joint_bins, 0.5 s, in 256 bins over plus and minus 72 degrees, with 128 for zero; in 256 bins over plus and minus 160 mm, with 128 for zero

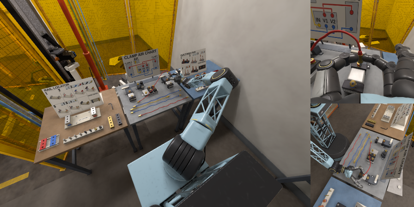R joints 69 76 37 78 92 38 -67, 860 -526 152, 97 12 -19, 13 -99 0, 7, tips 0 -21 158, 30 100 174, 0 9 160, -30 98 174. Torso joints 633. Camera 7 165 929, 56 -31 -77, -49 -87 0

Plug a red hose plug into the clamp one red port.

117 139 123 118 153 146 109 0 128 130 126 128 125 129 128 126 126 128 126 129 125
